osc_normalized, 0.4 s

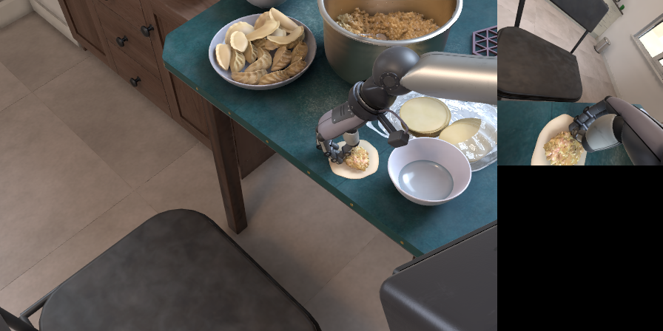R 488 -295 731, -10 -8 -99, 75 64 -13, 0, tips 11 39 101, 18 41 104, 3 44 104, -11 48 102. Camera 99 190 1519, 49 -37 -79, -68 -73 -8

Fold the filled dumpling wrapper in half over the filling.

[-0.041, 0.077, 0.001, 0.028, -0.027, 0.437, 0.23, 0.003, -0.050, 0.005, -0.008, 0.078, -0.003, 0.006, 0.066, -0.002, 0.007, 0.014, 0.000]
